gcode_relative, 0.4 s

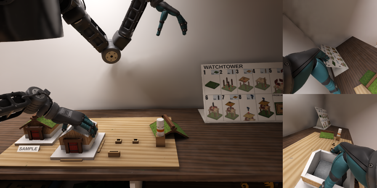R 108 64 73, 7 42 -91, 100 -2 7, 96, tips 15 -19 120, 21 106 124, 4 102 126, -12 103 122. L 487 315 432, 0 0 -100, -100 0 0, 96, tips 15 12 123, 21 -106 124, 4 -106 125, -13 -107 122. Base. Camera 405 -710 456, -6 96 -29, 100 5 -4

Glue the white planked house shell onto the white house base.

T1 G91 G1 X0.4 Y-0.5 Z-2.6 A0.5 B0.0 C0.0 S93.4
T1 M100 (middle) -0.8 -1.6 0.4
